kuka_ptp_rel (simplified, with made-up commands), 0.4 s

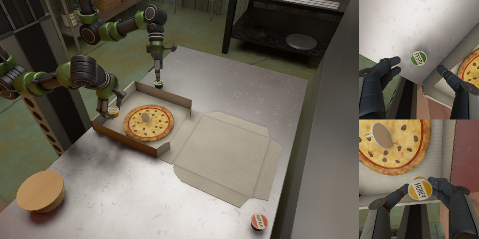R joints -12 -5 120 39 -102 115, 407 -84 76, 0 -1 -100, -1 -100 1, 34, tips 0 -25 145, 12 25 146, -12 26 146. L joints 9 -7 123 37 -97 123, 431 207 84, 0 -1 -100, 50 -86 0, 75, tips 0 47 145, 12 -45 146, -12 -45 146. Torso joints 706. Base. Camera 939 -547 710, -32 61 -72, 88 47 0

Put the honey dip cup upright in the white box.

R: PTP_REL {A1 -0.25, A2 -1.15, A3 -4.59, A4 -0.44, A5 4.20, A6 -3.94}
R: GRIP(18.8)
L: PTP_REL {A1 0.11, A2 -0.14, A3 -0.26, A4 0.05, A5 0.29, A6 -0.33}
L: GRIP(75.1)
